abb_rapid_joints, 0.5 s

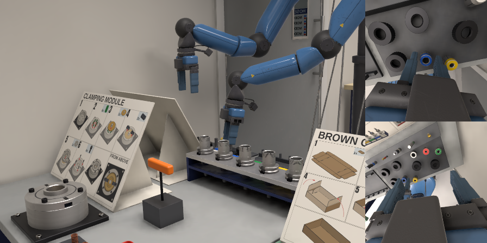R joints 3 28 83 0 -111 -3, 591 -246 239, 0 0 -100, 0 -100 0, 94. L joints -42 27 49 -6 -67 35, 492 -120 49, 18 -3 -98, -15 -99 0, 35. Torso joints 784. Base. Camera 1239 1097 427, -41 -89 -21, -90 43 -5
T_ROB_R: MoveAbsJ [3.4,27.7,83.1,0.0,-110.8,-3.4], vmax, fine, tool0;
T_ROB_R: g_MoveTo 94.0;
T_ROB_L: MoveAbsJ [-41.5,27.1,48.6,-6.2,-67.1,34.7], vmax, fine, tool0;
T_ROB_L: g_MoveTo 34.7;
Set_torso [784.5];
Set_base [0.0,0.0,0.0];

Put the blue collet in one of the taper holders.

T_ROB_R: MoveAbsJ [3.4,27.7,83.2,0.0,-110.9,-3.4], vmax, fine, tool0;
T_ROB_L: MoveAbsJ [-41.5,26.6,50.4,-6.1,-68.3,34.5], vmax, fine, tool0;
T_ROB_L: g_MoveTo 0.0;
